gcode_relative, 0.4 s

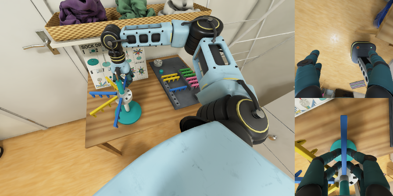R 479 -180 196, -2 -1 -100, -64 -77 2, 6, tips 19 -11 130, 19 11 130, -19 11 130, -19 -11 130. L 354 379 236, 0 0 -100, 0 -100 0, 112, tips 19 66 131, 19 -66 131, -19 -66 131, -19 66 131. Base. Head -38 54. Camera 110 -44 573, 46 -36 -81, -62 -79 0

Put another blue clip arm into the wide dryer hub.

T1 G91 G1 X-0.2 Y-0.8 Z0.5 A0.0 B0.0 C0.0 S22.2
T1 M100 (thumb) -0.5 -19.0 4.5
T1 M100 (index) 0.0 27.1 8.0
T1 M100 (middle) 0.0 27.4 8.5
T1 M100 (ring) 0.0 -26.7 8.5
